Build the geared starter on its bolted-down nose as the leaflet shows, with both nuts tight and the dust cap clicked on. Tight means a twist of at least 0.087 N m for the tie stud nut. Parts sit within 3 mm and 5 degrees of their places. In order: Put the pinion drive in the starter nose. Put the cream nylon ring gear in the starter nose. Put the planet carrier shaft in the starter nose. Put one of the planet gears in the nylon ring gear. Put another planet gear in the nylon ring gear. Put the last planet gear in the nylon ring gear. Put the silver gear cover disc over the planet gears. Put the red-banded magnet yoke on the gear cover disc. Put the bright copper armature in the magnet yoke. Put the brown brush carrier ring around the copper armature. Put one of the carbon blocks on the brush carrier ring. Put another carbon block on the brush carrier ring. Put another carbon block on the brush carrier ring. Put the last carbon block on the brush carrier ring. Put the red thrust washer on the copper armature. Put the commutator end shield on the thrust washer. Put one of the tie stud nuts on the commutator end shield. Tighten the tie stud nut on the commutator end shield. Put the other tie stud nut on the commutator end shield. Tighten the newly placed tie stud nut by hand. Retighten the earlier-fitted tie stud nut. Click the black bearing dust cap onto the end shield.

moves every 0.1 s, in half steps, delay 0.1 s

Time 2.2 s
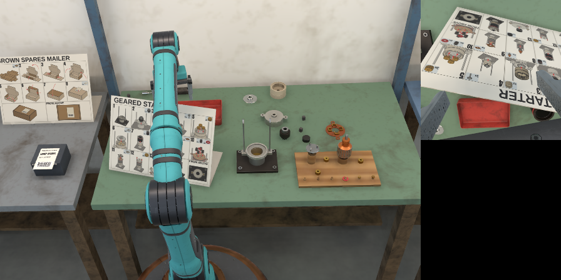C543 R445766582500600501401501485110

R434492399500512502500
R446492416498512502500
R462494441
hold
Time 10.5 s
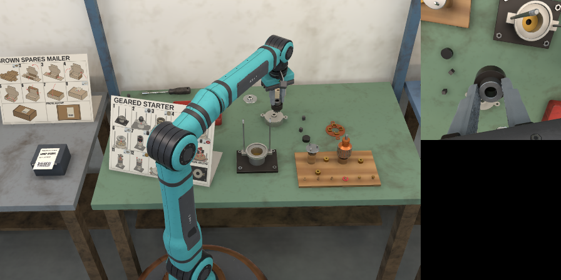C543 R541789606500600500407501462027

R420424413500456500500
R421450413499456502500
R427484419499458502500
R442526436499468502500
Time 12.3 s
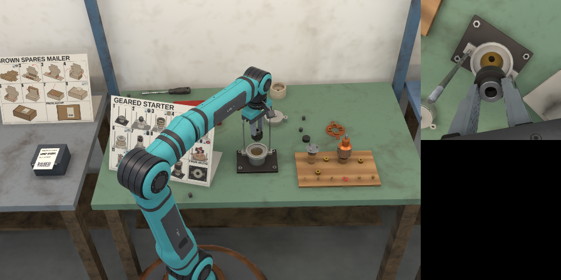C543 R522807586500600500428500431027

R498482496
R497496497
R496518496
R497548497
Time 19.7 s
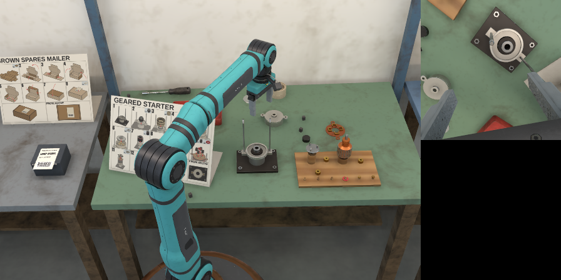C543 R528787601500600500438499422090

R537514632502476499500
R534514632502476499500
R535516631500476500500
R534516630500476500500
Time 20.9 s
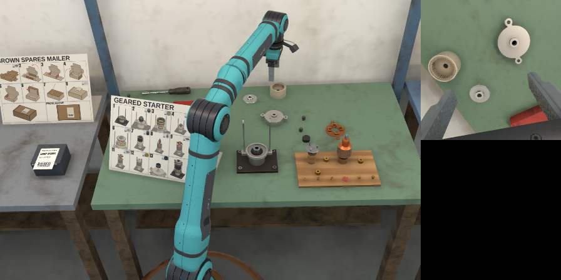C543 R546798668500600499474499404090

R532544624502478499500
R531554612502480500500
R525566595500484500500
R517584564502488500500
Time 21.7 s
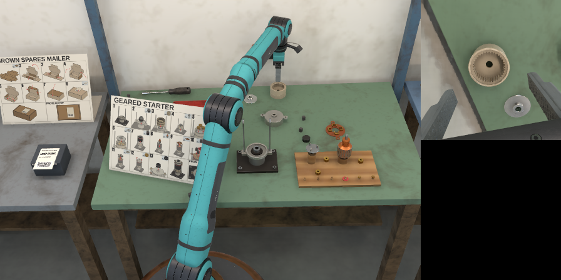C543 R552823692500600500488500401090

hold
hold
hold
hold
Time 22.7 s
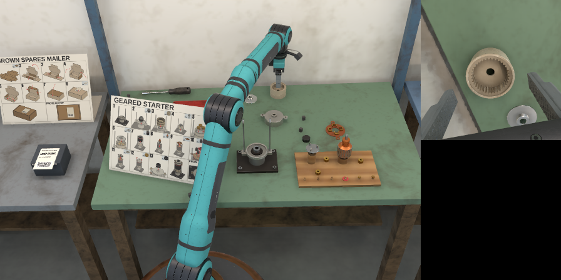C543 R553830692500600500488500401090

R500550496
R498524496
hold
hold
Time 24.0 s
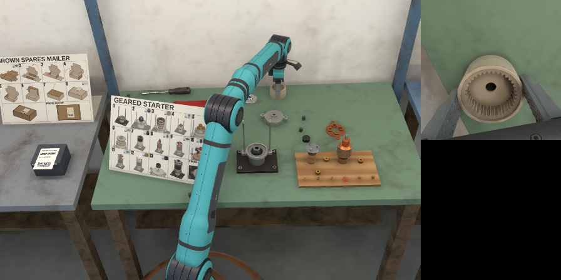C543 R552841692500600500488500401071

R500450496
R494416485500502500500
R489394461500506500500
R480388434500512500500
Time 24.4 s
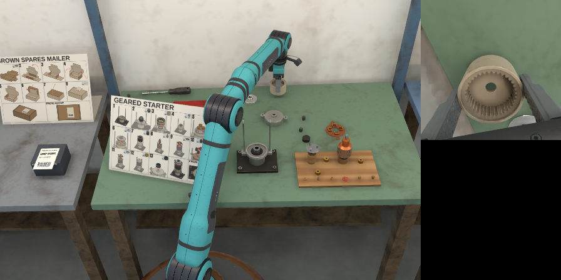C543 R552831690500600500487500401071

R474392411500516500500
R468402396500520500500
R466410384500522500500
R465418379500522500500
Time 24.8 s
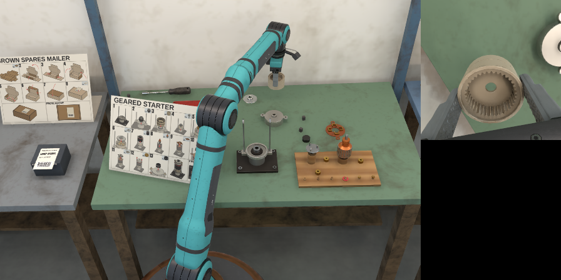C543 R548817677500600501478501402071

R464422375500522500500
R463426373498522501500
R461428372498524501500
R460432372498524501500
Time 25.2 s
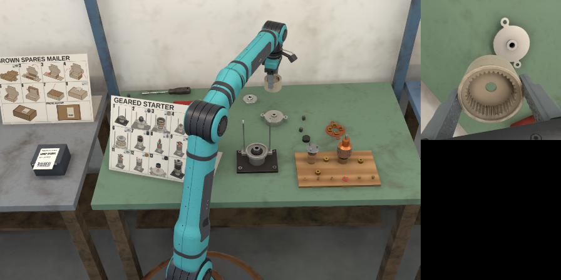C543 R541803654500600500464500407071

R461434369500524500500
R462438368500524500500
R460440366500526500500
R459442366498526501500
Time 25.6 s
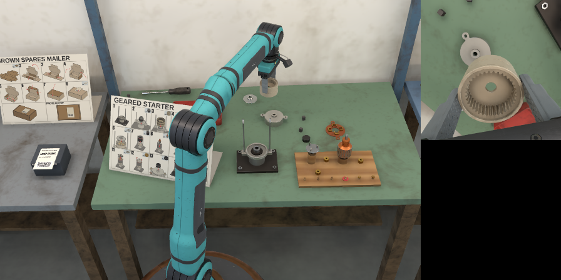C543 R535793633500600501452501413071

R459444365498524501500
R460448365500524500500
R461450363500524500500
R459454362500526500500
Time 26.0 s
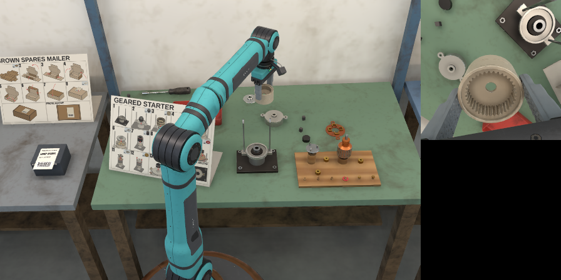C543 R530785614500600501441500419071

R459460363500526500500
R463476375498524501500
R469494396497518500500
R479526429497512500500
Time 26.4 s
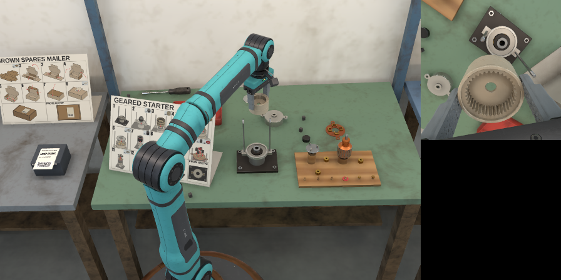C543 R523780590500600501429500429071

R487564459
R493600482500504500500
R498626493
R500636497
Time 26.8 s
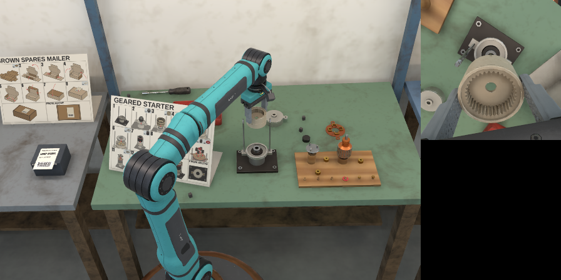C543 R521791586500600500427500431071

R500640497
R498628496
R498606496
R498574496
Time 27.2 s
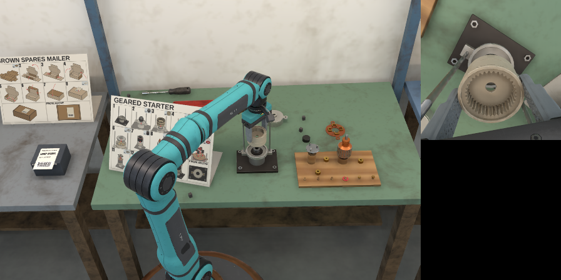C543 R521814585500600500427500432071

R499540499
hold
R499502499
hold
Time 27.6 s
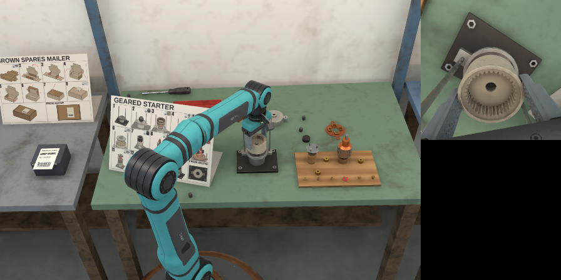C543 R521822585500600500427500432071

hold
R500500497
R500502497
R500506497
R500510497
R500512497
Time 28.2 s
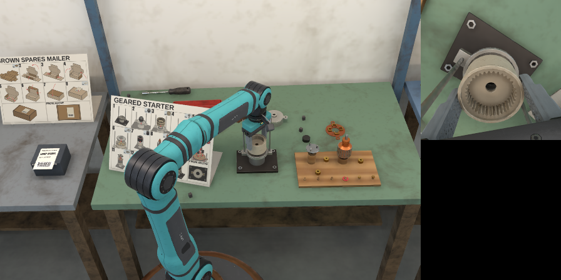C543 R521823585500600500427500432071

R500512497
R499512499
R499510499
hold
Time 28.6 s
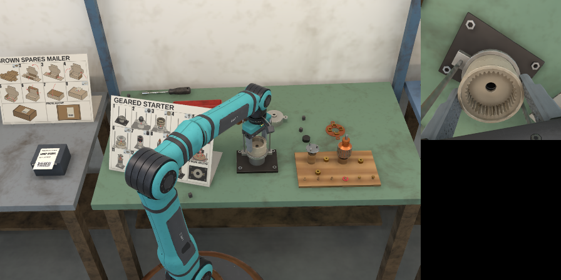C543 R521825585500600500427500432071

hold
hold
R498498496500500500513
hold
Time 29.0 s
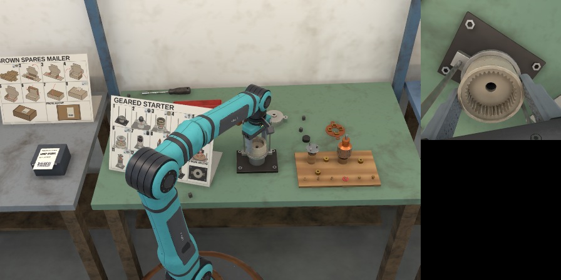C543 R521826585500600500427500432073

hold
hold
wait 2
R499486499
R499458499
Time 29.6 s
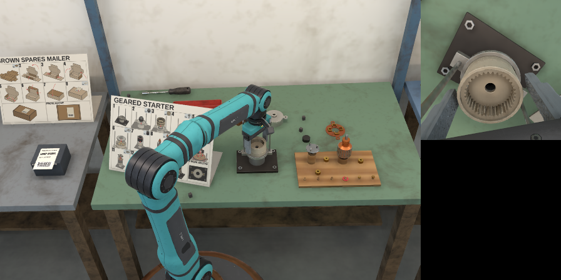C543 R521826585500600500427500432084

R499424499
R500392497
R507380498500498500500
R524388498500496500500
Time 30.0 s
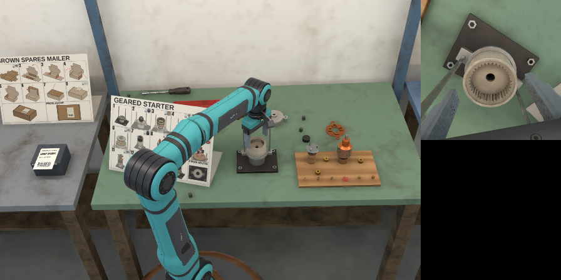C543 R521813585500600500427500432084

R551412496500494500500
R588442492500490500500
R619468493500486500500
R636490491500482500500
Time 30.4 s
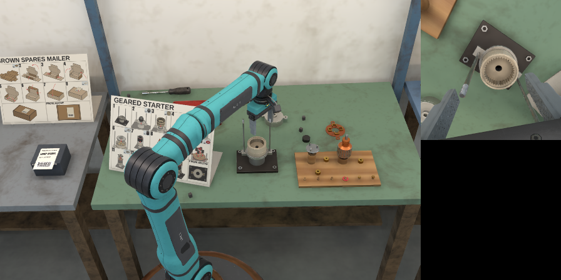C543 R528800585500600500429500429084

R642508492499482499500
R641522491499482499500
R640532491499482498500
R632544490500482497500
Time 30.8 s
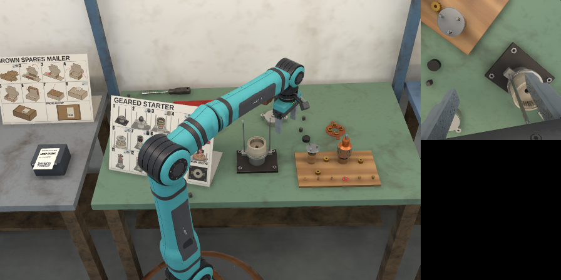C543 R551800584499600500437500423084

R615552492500486497500
R584558493500490497500
R551550496499494498500
R524532496
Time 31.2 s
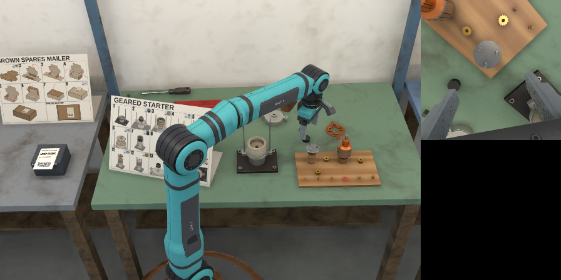C543 R570808583500600500444500417084

hold
hold
hold
hold
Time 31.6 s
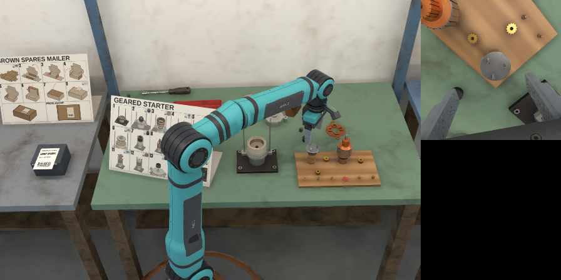C543 R574813583500600500445500417084

R499496498500500500460
R496496498500498500460
R495498496502498499460
R495504496502500499465
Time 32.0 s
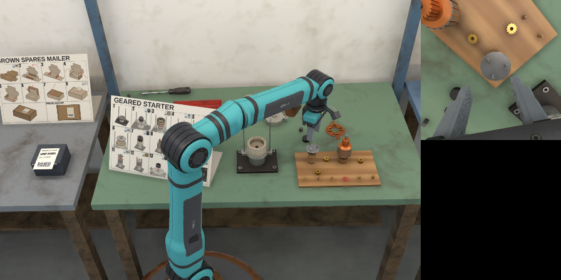C543 R573813583500600500445500416031

R497528495
R498552497501500502500
R501564497
R499560498
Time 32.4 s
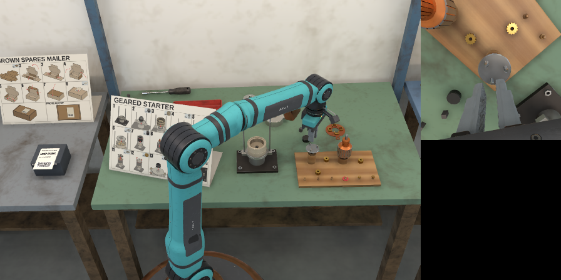C543 R573818583500600500445500416014

R499540498
hold
hold
hold
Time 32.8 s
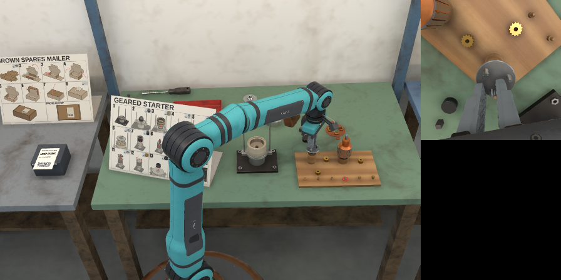C543 R573825583500600500445500416014

hold
R499498498500500500486
hold
hold
hold
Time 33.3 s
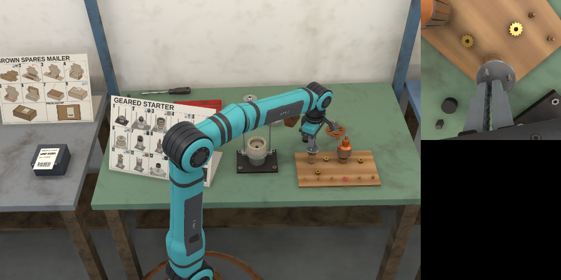C543 R573825583500600500445500416005

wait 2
R499482496
R499452496
R498418497
R498388497
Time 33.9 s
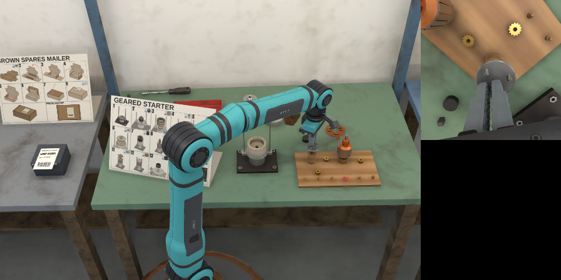C543 R573821583500600500445500416005

R490374499
R474370500
R452372503
R434378505
